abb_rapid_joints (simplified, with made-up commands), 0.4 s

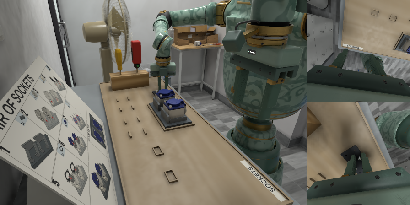R joints 91 48 -103 121 -131 92 -25, 402 -195 875, 0 0 -100, -95 32 0, 17. L joints 103 72 -82 118 142 -125 91, 409 340 1051, 0 -1 -100, 1 -100 1, 62. Torso joints 309. Base. Camera 699 623 1236, -26 -86 -44, -95 30 -2
T_ROB_R: MoveAbsJ [91.3,48.5,-102.7,120.5,-130.7,92.0,-24.7], v10, fine, tool0;
T_ROB_R: g_MoveTo 17.2;
T_ROB_L: MoveAbsJ [103.2,71.9,-81.9,118.2,141.6,-124.6,91.1], v10, fine, tool0;
T_ROB_L: g_MoveTo 62.0;
Set_torso [308.9];
Set_base [0.0,0.0,0.0];

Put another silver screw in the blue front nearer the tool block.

T_ROB_R: MoveAbsJ [91.3,48.4,-102.7,120.4,-130.8,91.8,-24.7], v10, fine, tool0;
T_ROB_R: g_MoveTo 0.2;
